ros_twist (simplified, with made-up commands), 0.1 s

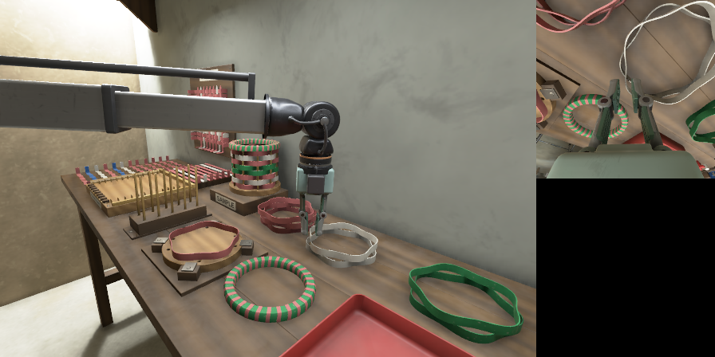R 800 -554 61, 0 0 -100, 68 -74 0, 17. Base. Camera 364 -893 327, 65 71 -28, 74 -67 0

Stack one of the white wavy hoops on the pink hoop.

twist: {linear: {x: -0.002, y: -0.005, z: -0.001}, angular: {x: 0.00, y: 0.00, z: 0.00}}
gripper: {position: 0.017}
cmd_vel: {linear: {x: 0.000, y: 0.000}, angular: {z: 0.00}}
